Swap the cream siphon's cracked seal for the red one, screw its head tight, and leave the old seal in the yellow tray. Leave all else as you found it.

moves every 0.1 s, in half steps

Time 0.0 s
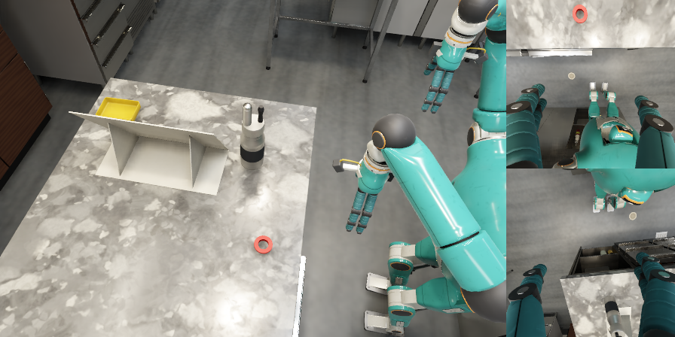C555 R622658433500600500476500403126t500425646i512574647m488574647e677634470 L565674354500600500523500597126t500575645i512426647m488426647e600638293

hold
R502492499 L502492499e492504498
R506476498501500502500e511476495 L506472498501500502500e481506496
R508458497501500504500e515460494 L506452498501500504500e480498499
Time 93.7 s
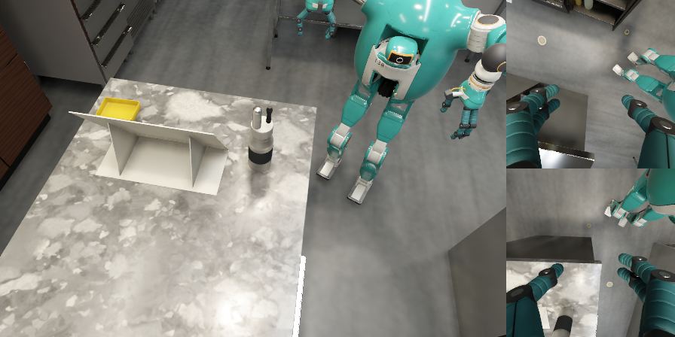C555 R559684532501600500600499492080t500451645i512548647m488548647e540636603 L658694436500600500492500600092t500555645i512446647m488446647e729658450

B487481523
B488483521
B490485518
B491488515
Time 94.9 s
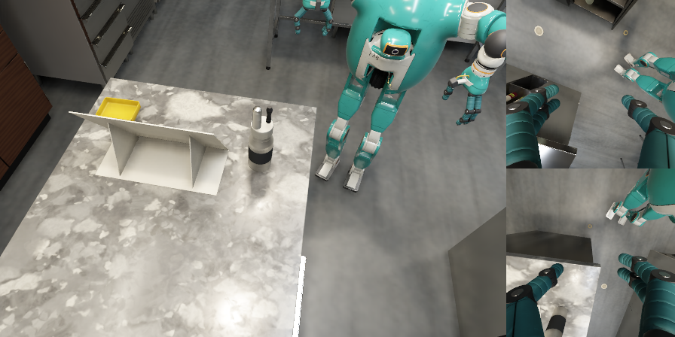C555 R557684534501600500600499502080t500451645i512548647m488548647e532636604 L665694449500600500482500598092t500555645i512446647m488446647e734658470

hold
hold
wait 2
R500514500
R500534502
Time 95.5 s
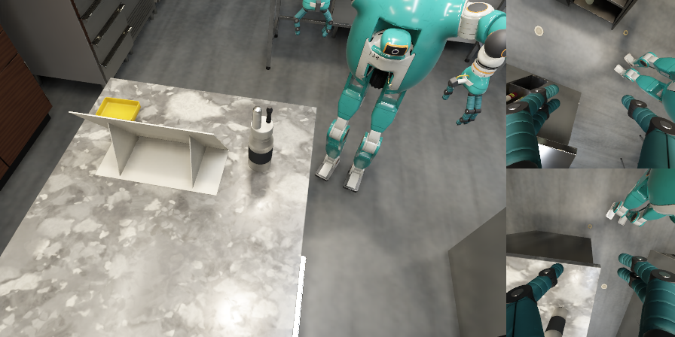C555 R557687534501600500600499502080t500451645i512548647m488548647e532636605 L665694449500600500482500598092t500555645i512446647m488446647e734658470

R500562502
R500586502
R498600502
R498604502
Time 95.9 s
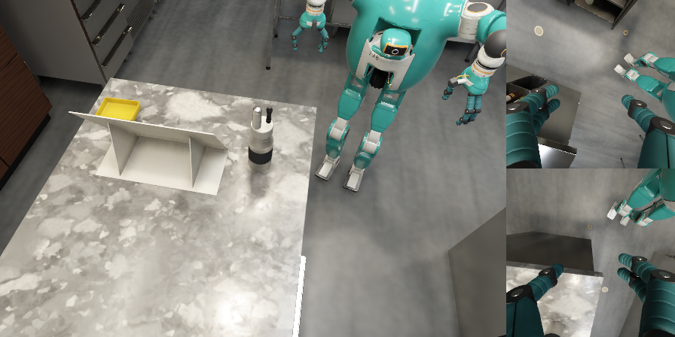C555 R557706535501600501600499502080t500451645i512548647m488548647e529641604 L665694449500600500482500598092t500555645i512446647m488446647e734658470

R501606504e490522490
R501606504e491520486
R501608504e490522480
R501606504
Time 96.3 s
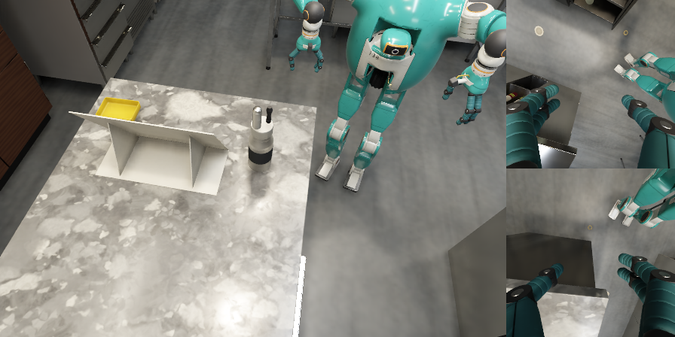C555 R557730536501600501600499502080t500451645i512548647m488548647e527646601 L665694449500600500482500598092t500555645i512446647m488446647e734658470

R500604502
R500606502498502500500
R498606502
R498606502
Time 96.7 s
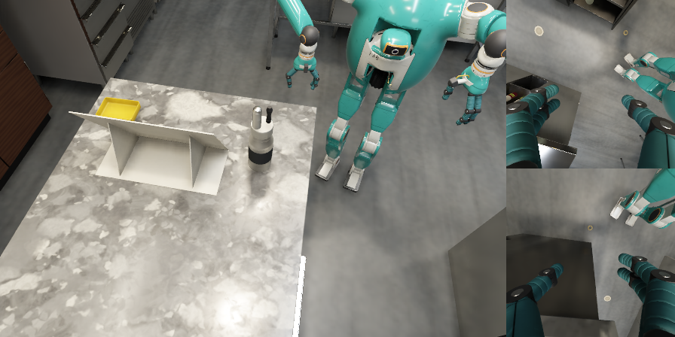C555 R557754536500600500600500501080t500451645i512548647m488548647e524655593 L665694449500600500482500598092t500555645i512446647m488446647e734658470

R499606504e495546454
R501606504
R500604502
R498606502
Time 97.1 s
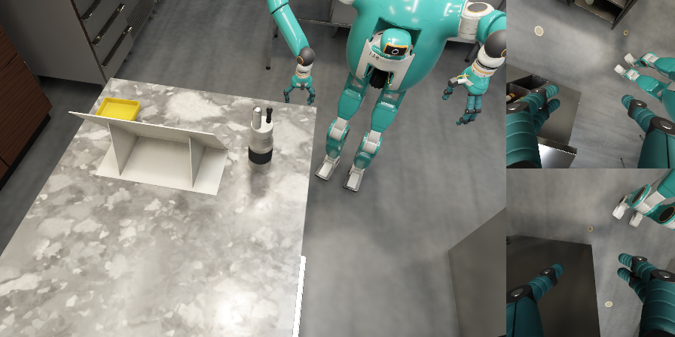C555 R557777537500600500600500501080t500451645i512548647m488548647e523666583 L665694449500600500482500598092t500555645i512446647m488446647e734658470

R498608502e504566458
R498606502
R498606502
R498606502e512578471
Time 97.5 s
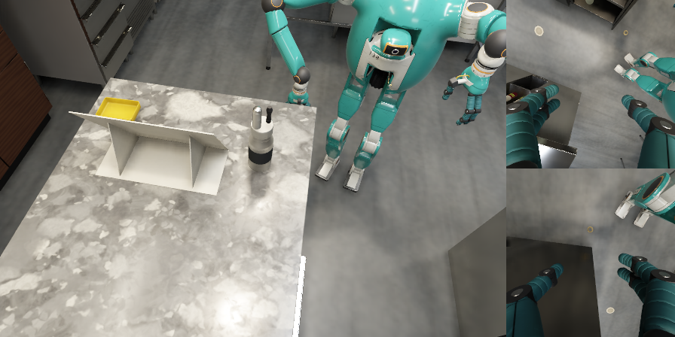C555 R557801538501600500600499501080t500451645i512548647m488548647e525682575 L665694449500600500482500598092t500555645i512446647m488446647e734658470

R498606502e519578472
R500606502e522580477
R498604502e525582483
R499608504500502502500e531586483
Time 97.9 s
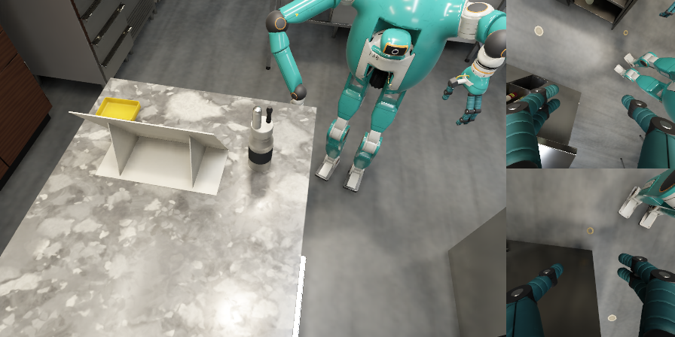C555 R557825539500600501600500501080t500451645i512548647m488548647e529700569 L665694449500600500482500598092t500555645i512446647m488446647e734658470

R498606500e538584486
R500604500e543582489
R500604502498500500500e549582490
R498596502e552578494
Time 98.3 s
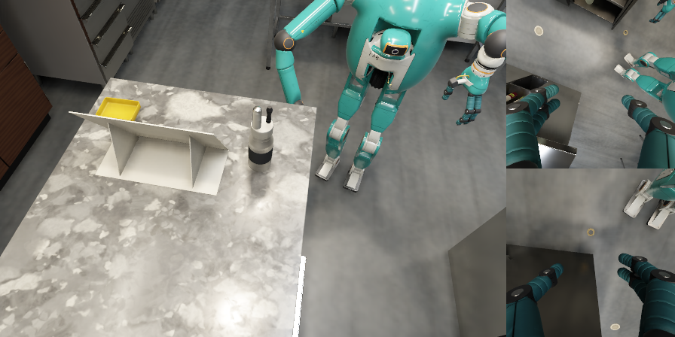C555 R557848539500600500600500501080t500451645i512548647m488548647e539719566 L665694449500600500482500598092t500555645i512446647m488446647e734658470

R498568498e542558498
R498542500e529536500
R498520500
hold
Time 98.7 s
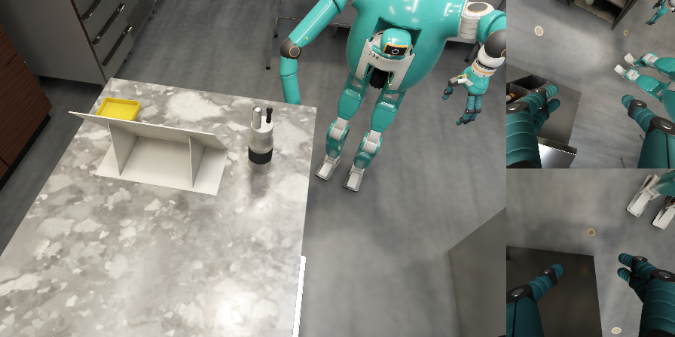C555 R557856540500600500600500501080t500451645i512548647m488548647e546728566 L665694449500600500482500598092t500555645i512446647m488446647e734658470

R500502500
hold
R500500500
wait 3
R500502502 L500502500
